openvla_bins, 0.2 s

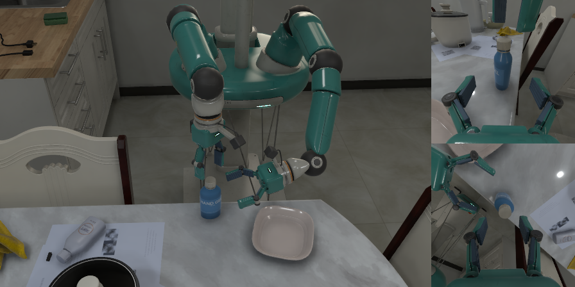R -15 60 1054, 1 82 57, -66 44 -62, 60. L 43 125 1114, -95 31 -9, -27 -58 77, 96. Camera 849, 0 -79 -61

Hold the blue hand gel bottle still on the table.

128 128 128 128 128 128 159 128 130 130 127 120 131 255
